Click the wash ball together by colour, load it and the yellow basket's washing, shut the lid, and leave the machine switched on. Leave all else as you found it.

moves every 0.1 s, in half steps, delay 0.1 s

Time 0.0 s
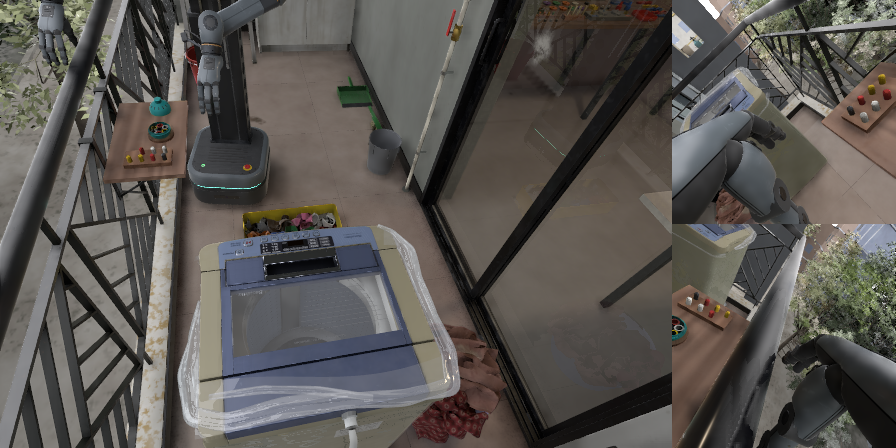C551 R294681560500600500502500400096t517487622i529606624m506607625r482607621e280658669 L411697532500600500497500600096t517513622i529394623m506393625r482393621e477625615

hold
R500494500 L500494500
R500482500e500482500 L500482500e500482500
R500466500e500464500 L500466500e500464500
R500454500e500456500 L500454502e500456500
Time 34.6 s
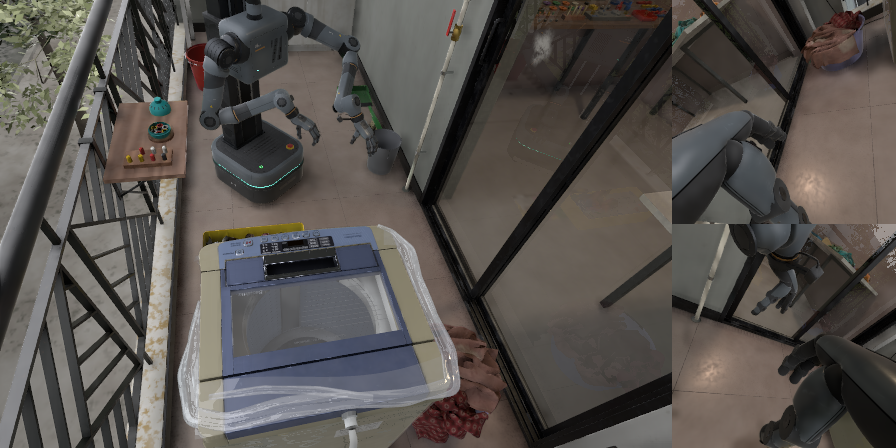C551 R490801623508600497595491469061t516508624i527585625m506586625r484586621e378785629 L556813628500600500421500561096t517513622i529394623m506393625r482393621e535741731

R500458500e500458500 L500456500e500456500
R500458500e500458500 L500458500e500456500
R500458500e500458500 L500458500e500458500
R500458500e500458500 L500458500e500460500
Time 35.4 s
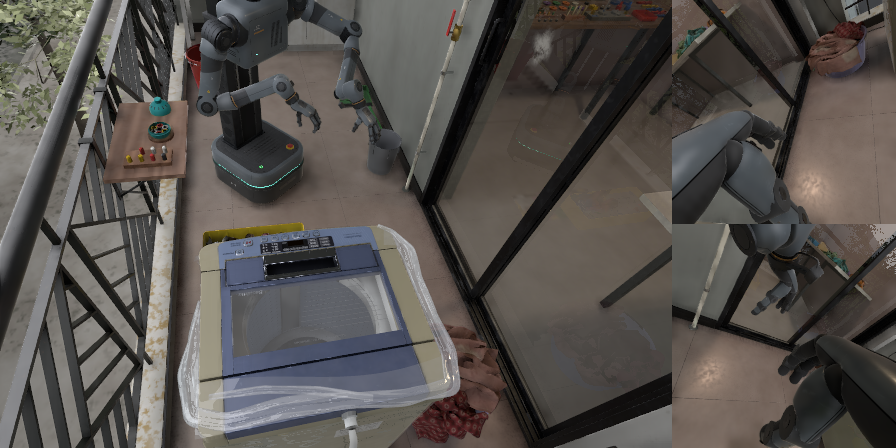C551 R490784623508600497595491469061t516508624i527585625m506586625r484586621e378769629 L557795628500600500421500561096t517513622i529394623m506393625r482393621e535725731

R500466500e496458501 L500466500e500462498
R500474502e494462503 L500472500e498468498
R500482502e496474503 L498482500e500478498
R500488500e498488500 L498490500
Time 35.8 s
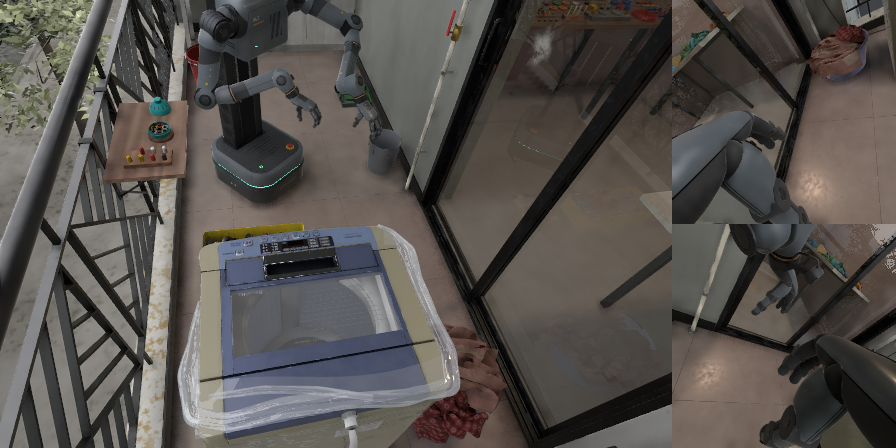C551 R490777624508600497595491469061t516508624i527585625m506586625r484586621e378760629 L557789628500600500421500561096t517513622i529394623m506393625r482393621e534717731

hold
hold
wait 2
L500496500
R500494500 L500492500
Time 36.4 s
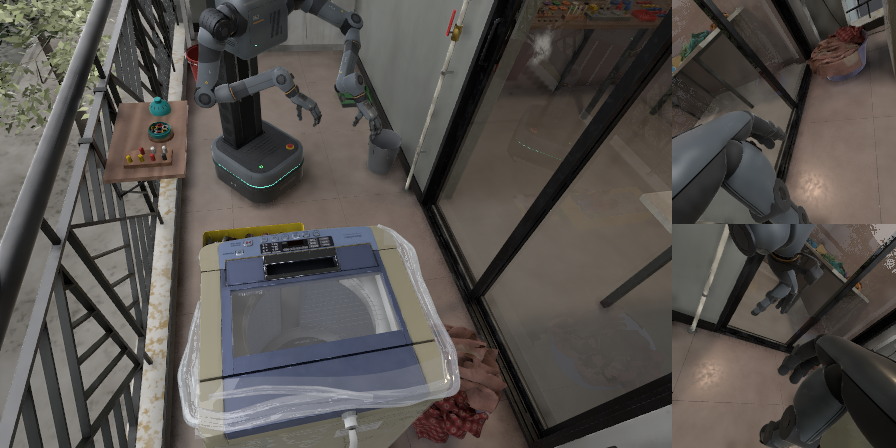C551 R490777623508600497595491469061t516508624i527585625m506586625r484586621e378758629 L556788628500600500421500561096t517513622i529394623m506393625r482393621e534715731

R500486500e500486500 L500486500e500486500
R498478500e498474500 L500478500e500476500
R498470500e498468500 L500470500e500470500
R500464500e500464500 L500464500e500464500
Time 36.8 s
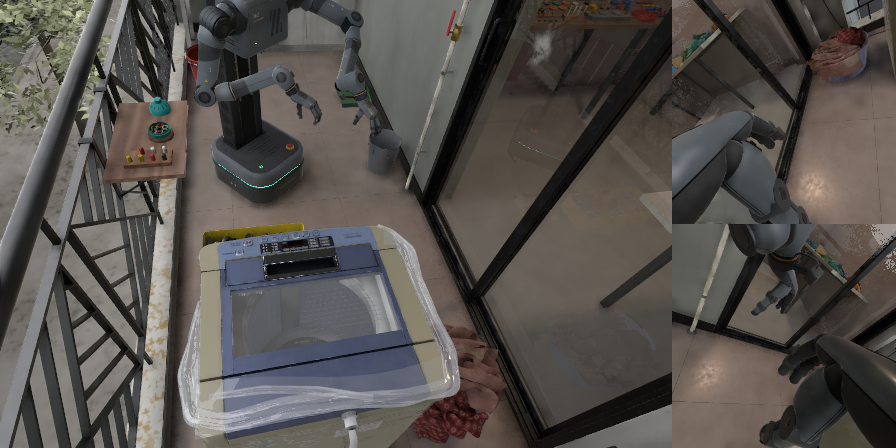C551 R489773623508600497595491469061t516508624i527585625m506586625r484586621e377754629 L556784628500600500421500561096t517513622i529394623m506393625r482393621e534711731

R500456500e502460500 L500456500e500458500
R500450500e502460500 L500450500e502456502
R500450500e504460499 L500448500e502456502
R500456500e500460500 L500456500e500458500
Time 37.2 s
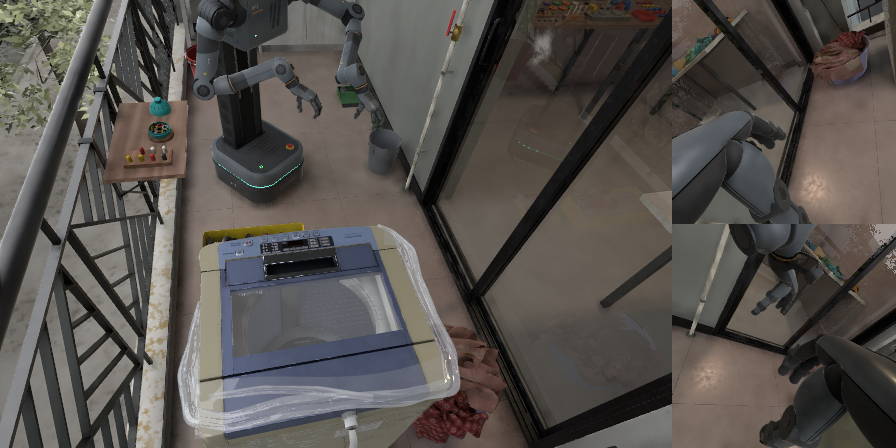C551 R490763623508600497595491469061t516508624i527585625m506586625r484586621e378745629 L556774628500600500421500561096t517513622i529394623m506393625r482393621e535701731

R500458500e500458500 L500458500e500458500
R500458500e500458500 L500458500e500458500
R500458500e500458500 L500458500e500458500
R500458500e500458500 L500458500e500458500
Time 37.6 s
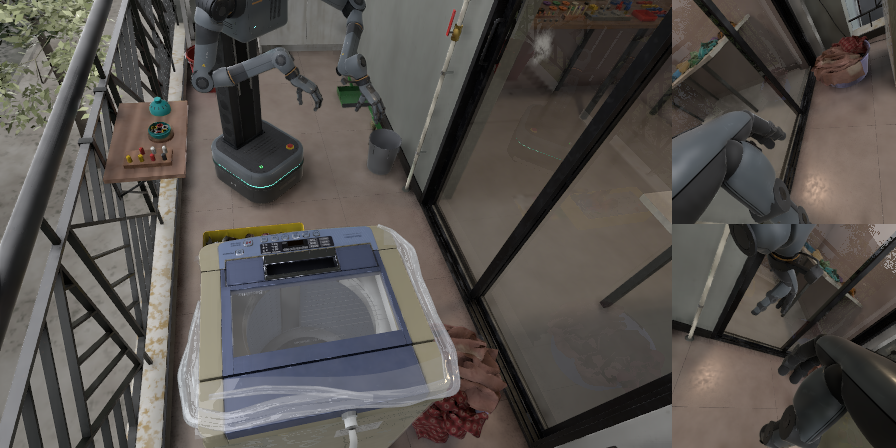C551 R490753623508600497595491469061t516508624i527585625m506586625r484586621e378736629 L556765628500600500421500561096t517513622i529394623m506393625r482393621e535692731

R500460500e498458500 L500460500e500460500
R500458500e500458500 L500458500e500458500
R500456500e500458500 L500456500e500456500
R500458500e500458500 L500458500e500458500
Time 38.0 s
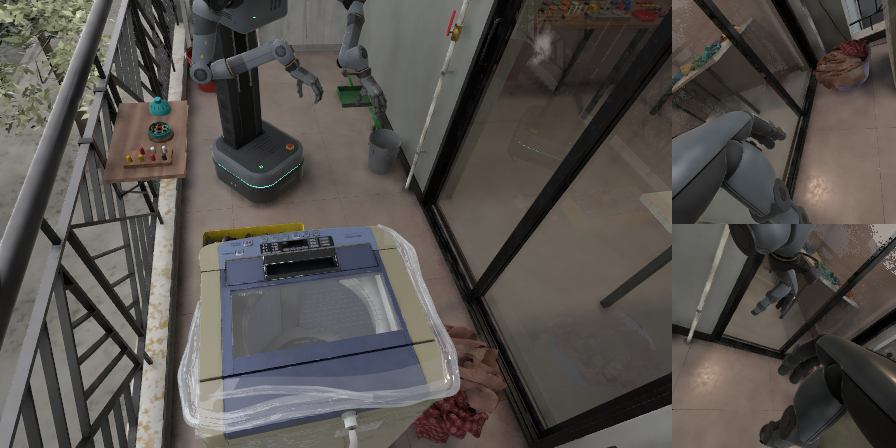C551 R490744623508600497595491469061t516508624i527585625m506586625r484586621e378727629 L556755628500600500421500561096t517513622i529394623m506393625r482393621e535683731

R500458500e500458498 L500458500e500458500
R500460500e498458500 L500458500e500460500
R500458500e500458500 L500458500e500458500
R498458500e498458500 L500460500e500458500
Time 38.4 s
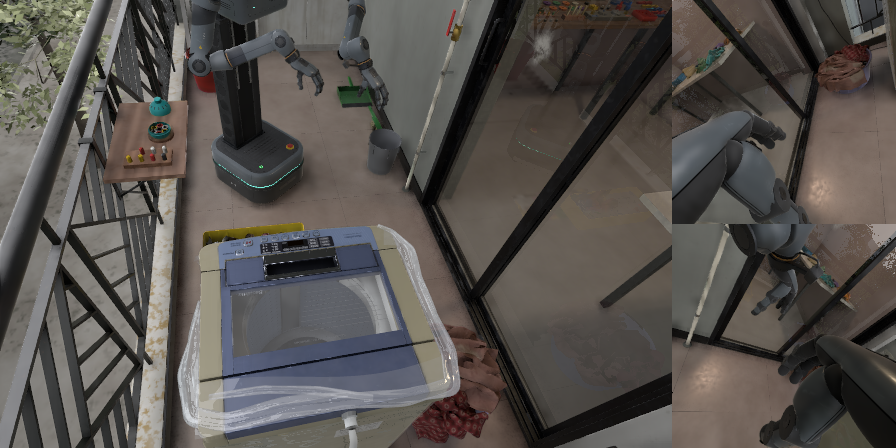C551 R490735623508600497595491469061t516508624i527585625m506586625r484586621e378717629 L556746628500600500421500561096t517513622i529394623m506393625r482393621e535673731

R498456500e500458500 L500458500e500458500
R500460500e500460500 L500460500e500460500
R500460502e500460500 L500458500e500460500
R500462502e500460500 L500460500e500460500
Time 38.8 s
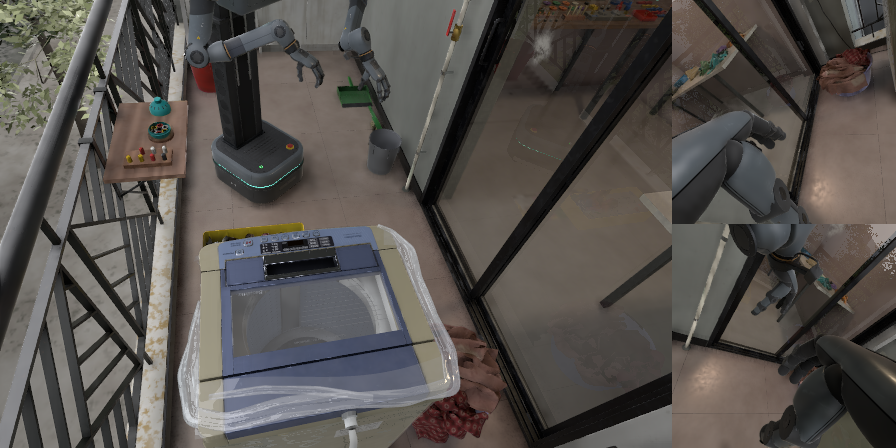C551 R489727623508600497595491469061t516508624i527585625m506586625r484586621e378710629 L557738628500600500421500561096t517513622i529394623m506393625r482393621e535667731

R500460500e500460500 L500460500e500460500
R500458500e500460500 L500460500e500460500
R500460500e500460500 L500460500e500460500
R500458500e500460500 L498458500e500458500
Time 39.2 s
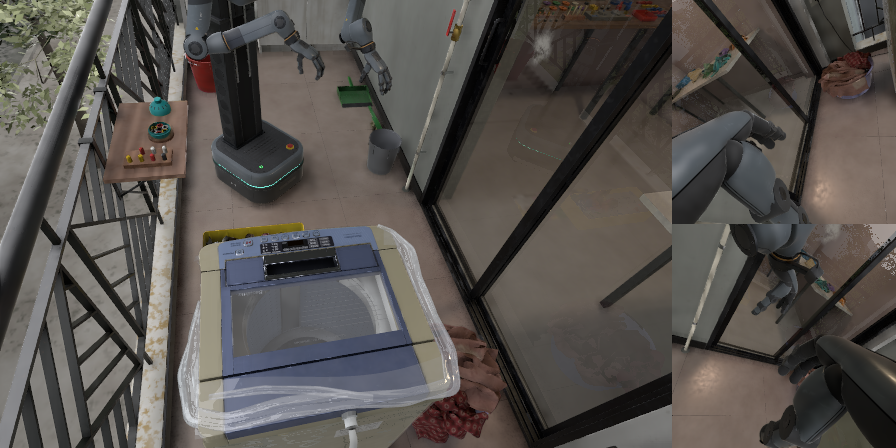C551 R490717624508600497595491469061t516508624i527585625m506586625r484586621e378699629 L557728628500600500421500561096t517513622i529394623m506393625r482393621e535655731

R500458500e500460500 L500458500e500458500
R500460500e500458500 L500460500e500460500
R500462500e498458500 L500460500e500460500
R500460500e498458500 L500458500e500458500
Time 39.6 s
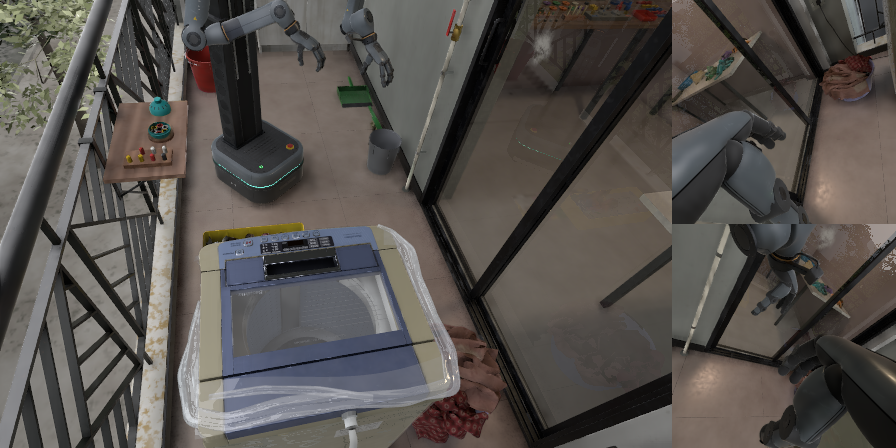C551 R490708624508600497595491469061t516508624i527585625m506586625r484586621e378690629 L556719628500600500421500561096t517513622i529394623m506393625r482393621e535646731

R500460500e498458500 L500460500e500458500
R500464500e496458501 L500464500e498462500
R500472500e494462503 L500472500e498468498
R500482500e496474501 L498482500e500476498
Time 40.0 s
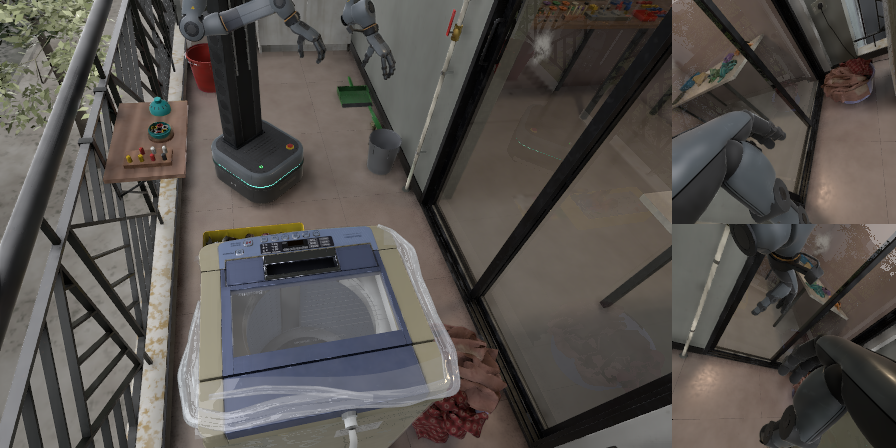C551 R490700623508600497595491469061t516508624i527585625m506586625r484586621e378681629 L557711628500600500421500561096t517513622i529394623m506393625r482393621e534638731

R500490500e498488500 L498490500
hold
R500496500
hold
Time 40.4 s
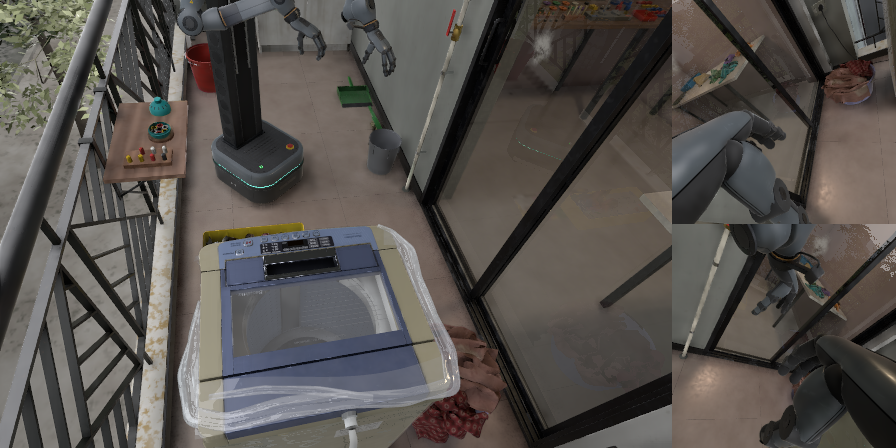C551 R490698623508600497595491469061t516508624i527585625m506586625r484586621e377680629 L556709628500600500421500561096t517513622i529394623m506393625r482393621e534636730

hold
hold
B501500498
B502500490
B505500477
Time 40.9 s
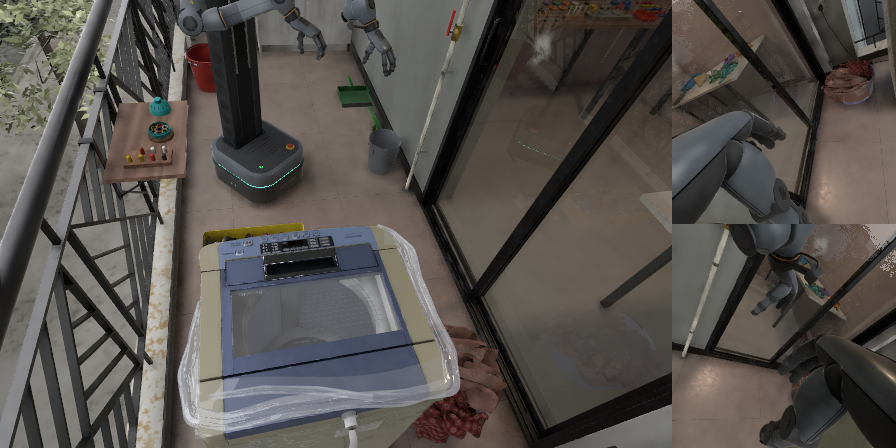C551 R490698623508600497595491469061t516508624i527585625m506586625r484586621e377680629 L556709627500600500421500561096t517513622i529394623m506393625r482393621e535636729

R500500498 B508500461
L499500496 B511499447
L499500494 B513499435
R497500497 L499500494 B515499427
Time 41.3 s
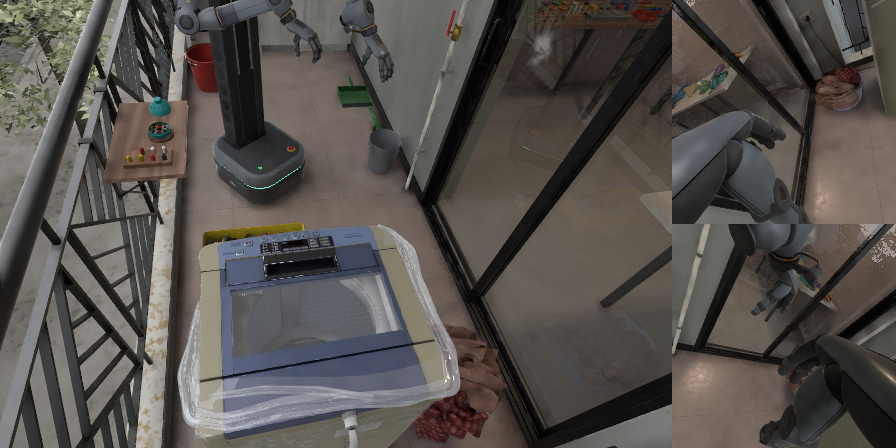C551 R484698613508600496591491459061t516508624i527585625m506586625r484586621e372680632 L550709610500600500428500570096t517513622i529394623m506393625r482393621e541636711

B517499422
B518498418
L498500501 B518498415
R499500498 B517498417
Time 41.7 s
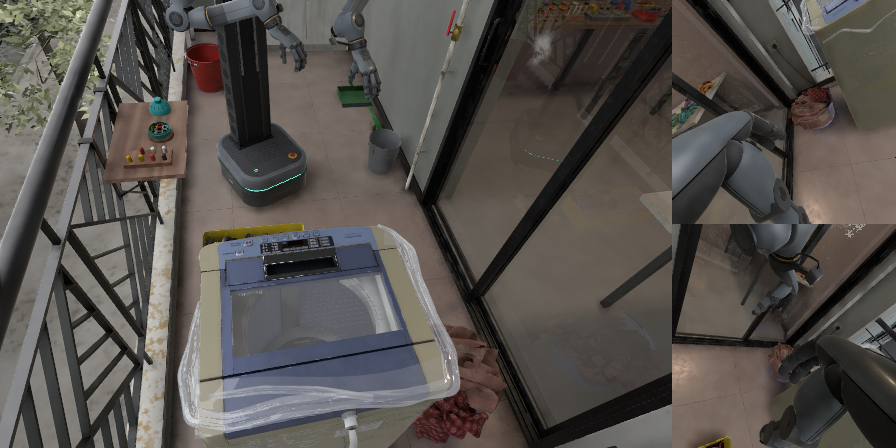C551 R468698596507600495580491440061t516508624i527585625m506586625r484586621e363680639 L533709578500600500445500583096t517513622i529394623m506393625r482393621e545636678

B516498424
L498498501 B514498433
B512499443
L502498503 B510499456
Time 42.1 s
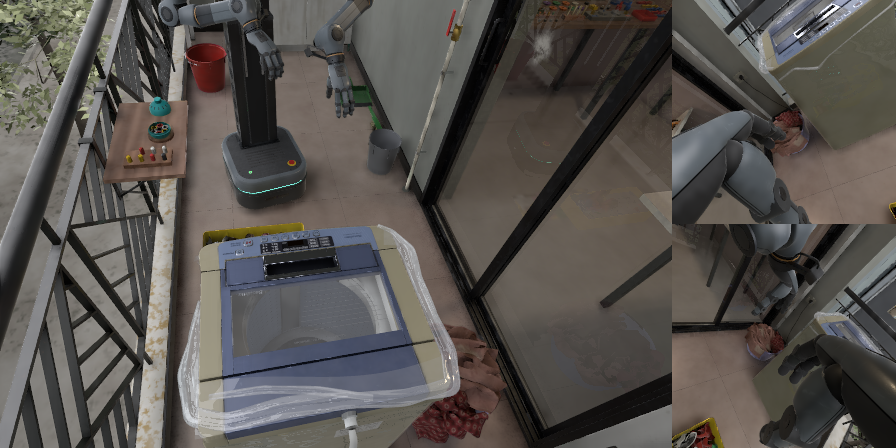C551 R452698584506600494567491426061t516508624i527585625m506586625r484586621e358680645 L512709554500600500461500592096t517513622i529394623m506393625r482393621e544637655

R503498503 B508499469
B505499483
R504500502 L503498503
L504498504
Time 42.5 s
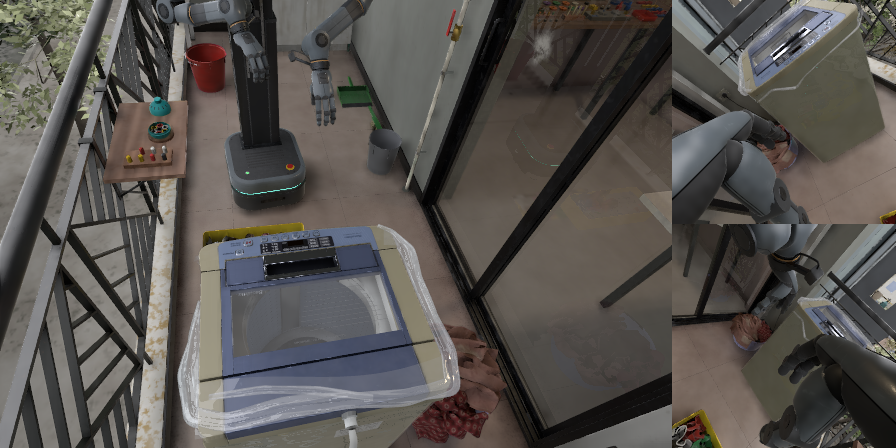C551 R443698578505600493559491420061t516508624i527585625m506586625r484586621e355680649 L499709543500600500471500596096t517513622i529394623m506393625r482393621e541636640

hold
hold
hold
R499500499
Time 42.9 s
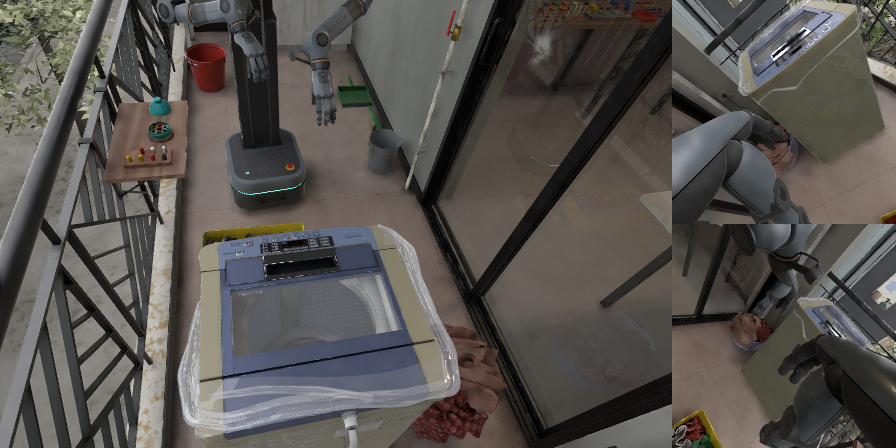C551 R443698579505600493559491420061t516508624i527585625m506586625r484586621e355680648 L500709544500600500471500596096t517513622i529394623m506393625r482393621e542636640

hold
hold
B500500500
Rt500498500i500503500m500501500r500499500
